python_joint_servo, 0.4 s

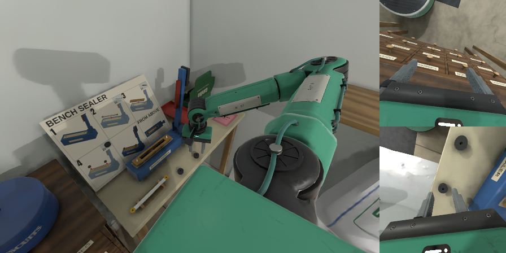R joints 76 97 -100 127 -104 70 -82, 348 -485 50, -1 -1 -100, 91 41 -1, 40. L joints 7 85 -10 130 84 -90 41, 396 420 148, 0 0 -100, 0 100 0, 110. Torso joints 631. Base. Head -56 43. Camera 109 -69 628, 40 -61 -68, -83 -56 1
right.servo_j([1.320, 1.701, -1.753, 2.217, -1.820, 1.214, -1.435])
right.gripper.move(0.040)
left.servo_j([0.123, 1.490, -0.180, 2.274, 1.470, -1.576, 0.715])
left.gripper.move(0.110)
torso.move(0.631)
base.move(0.000, 0.000, 0.000)
head.move(-0.979, 0.744)

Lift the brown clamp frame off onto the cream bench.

right.servo_j([1.446, 1.721, -1.606, 2.267, -1.663, 1.440, -1.368])
right.gripper.move(0.047)
left.servo_j([0.131, 1.485, -0.179, 2.273, 1.473, -1.585, 0.714])
torso.move(0.629)
head.move(-0.977, 0.745)
